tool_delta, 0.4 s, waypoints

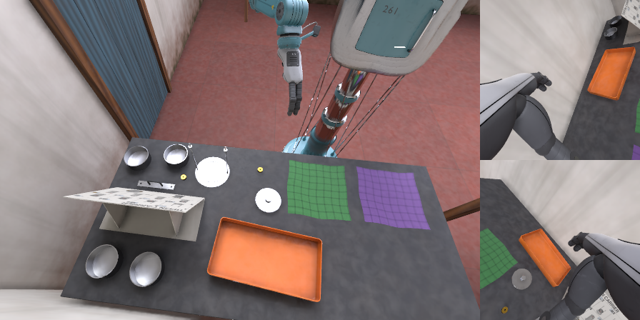R 160 490 532, 0 100 0, 5 0 -100, 96, tips 15 -36 106, 21 129 107, 4 130 108. L 594 400 246, 0 100 0, 67 0 74, 96, tips 15 36 106, 21 -130 107, 4 -131 108. Base. Camera 965, 1 86 51, 100 -2 0

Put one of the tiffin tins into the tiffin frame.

R499499500t500500501i500500500m500500500 L501499500500500501500t500500500i500500501m500500499 B500463505
